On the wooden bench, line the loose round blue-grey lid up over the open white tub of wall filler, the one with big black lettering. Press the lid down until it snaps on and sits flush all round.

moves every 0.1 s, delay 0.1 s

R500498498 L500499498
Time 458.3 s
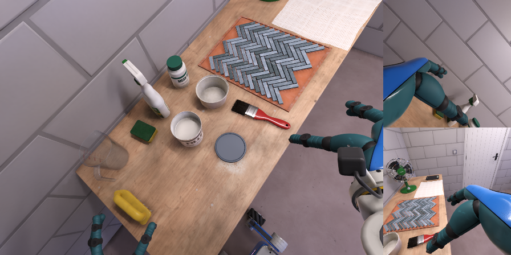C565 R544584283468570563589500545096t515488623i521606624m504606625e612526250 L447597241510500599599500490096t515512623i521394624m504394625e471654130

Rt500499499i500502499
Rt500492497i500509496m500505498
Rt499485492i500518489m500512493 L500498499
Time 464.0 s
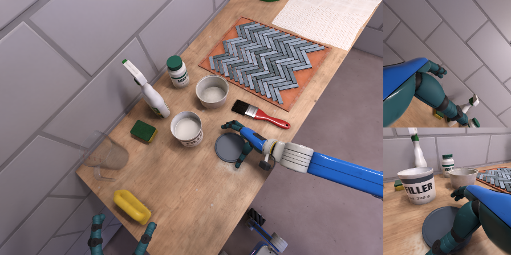C565 R505668299428568489477492597096t515473614i521619615m504620616e621639245 L447597241510501599599500490096t515512623i521394624m504394625e471654130

R500506498t500506503i500495502m500497501
Rt500512506i500491504m500495501
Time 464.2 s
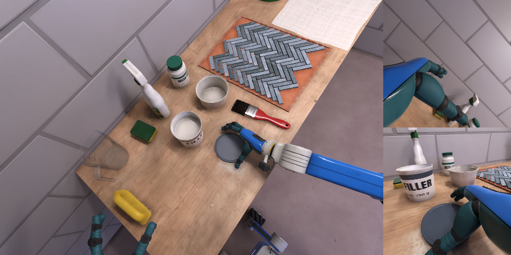C565 R505670299428568489477492597096t515474615i521618616m504620616e621639244 L447597241510501599599500490096t515512623i521394624m504394625e471654130

Rt500512505m500495501
Rt499495497i500507497m500504499
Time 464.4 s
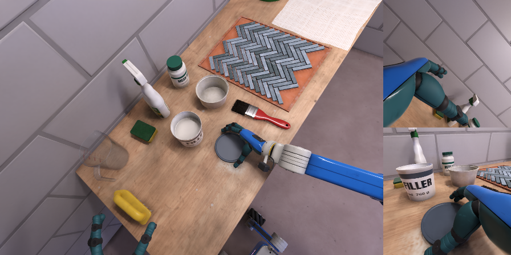C565 R505670299428568489477492597096t516481618i521611619m504616617e621639244 L447597241510501599599500490096t515512623i521394624m504394625e471654130

Rt499490495
Rt499493497i500501501m500498503
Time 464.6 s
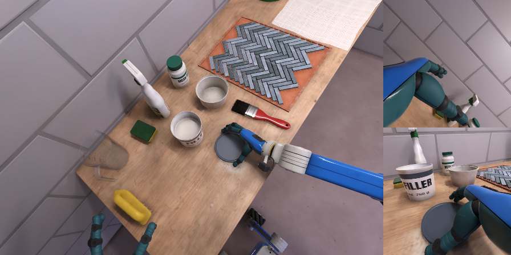C565 R505670299428568489477492597096t515476615i521619616m504620616e621639245 L447597241510501599599500490096t515512623i521394624m504394625e471654130

Rt500510507i500490507m500489508
Rt500512507i500489507
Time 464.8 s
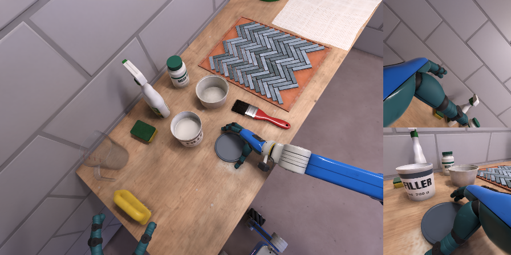C565 R505670299428568489477492597096t516475616i521615619m504616620e621639244 L447597241510501599599500490096t515512623i521394624m504394625e471654130

Ri500494503m500495503
Rt499507502
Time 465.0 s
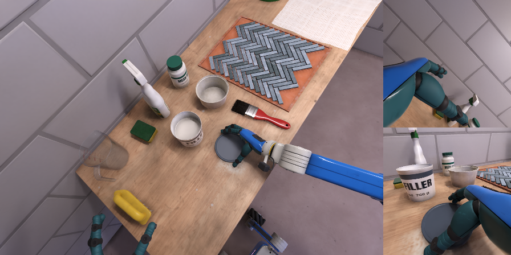C565 R505669299428568489477492597096t517482620i521609622m505612623e621639245 L448597241510501599599500490096t515512623i521394624m504394625e471654130

Rt498510504i500498501m500497500
Rt498512505i500496502m500495501
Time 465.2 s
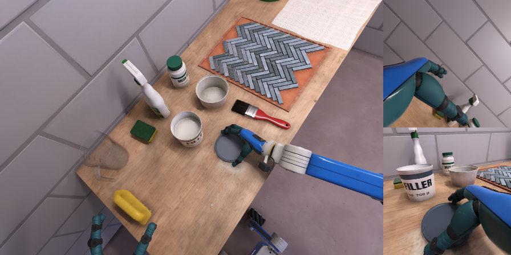C565 R505669299428568489477492597096t518483621i521609622m505612623e621639245 L447597241510501599599500490096t515512623i521394624m504394625e471654130

Rt497513504i500495502
Rt497511503
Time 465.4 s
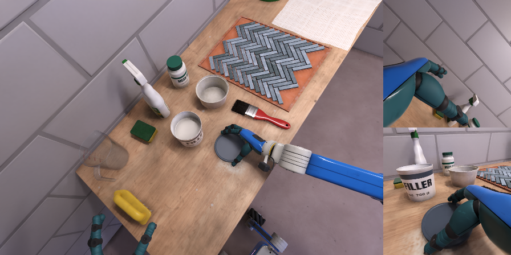C565 R505669299428568488477492597096t518485622i521606624m505613623e621639245 L447597241510501599599500490096t515512623i521394624m504394625e471654130

Rt496507502i500499500m500495501
Rt496505501i500501499 L500499499
Rt496504501i500503499m500495501
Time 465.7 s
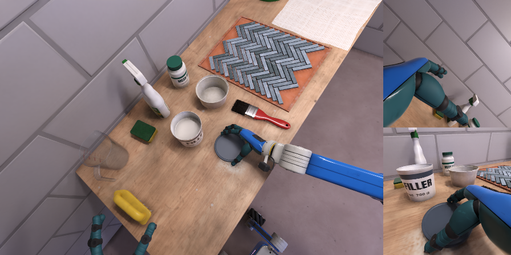C565 R505669299428568488477492597096t518486622i521604624m504613622e621639245 L447597241510501599599500490096t515512623i521394624m504394625e471654130

R500497499t496504501i500503499m500496501
R500491499m500495502
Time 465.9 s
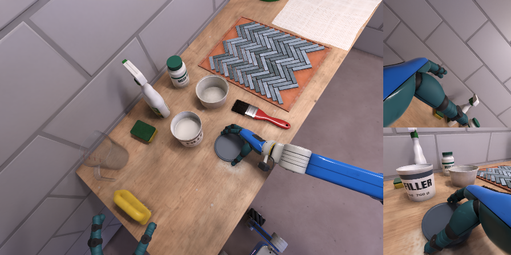C565 R505669299428568488477492597096t518485622i521606623m504613622e621639245 L447597241510501599599500490096t515512623i521394624m504394625e471654130

R500482499t496508502i500497501m500492502
R500473499t499509503
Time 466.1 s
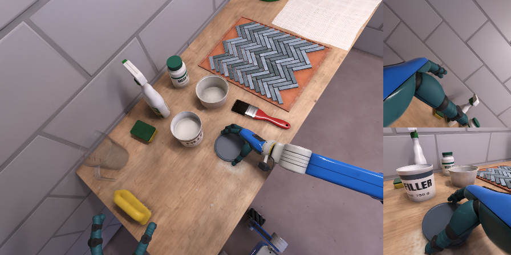C565 R505668299428568489477492597096t515485622i521607623m504613623e621638246 L447597241510501599599500490096t515512623i521394624m504394625e471655130

R500466499t500508503
R500459499t501507502m500494501
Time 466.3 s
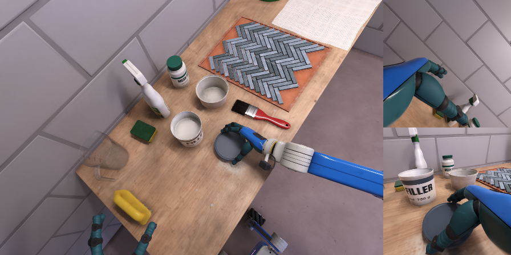C565 R505662299428568489477492597096t515486622i521604624m504613623e622636247 L448597241510501599599500490096t515512623i521394624m504394625e471654130

R499454499500499500500t501505502i500501500e502485516
R496450500i500502499m500495501e499482519
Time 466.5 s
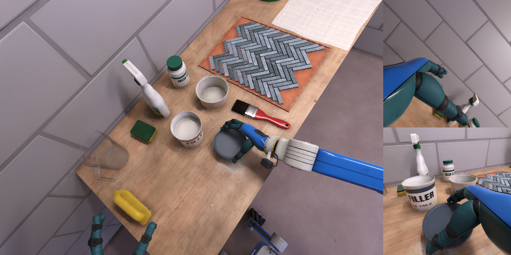C565 R505654299428568489477492597096t515486622i521604624m504613623e622633250 L448597241510501599599500490096t515512623i521394624m504394625e471655130

R487454504500498500500t500504501i500503499e489484524
R474463510t499504501m500496501
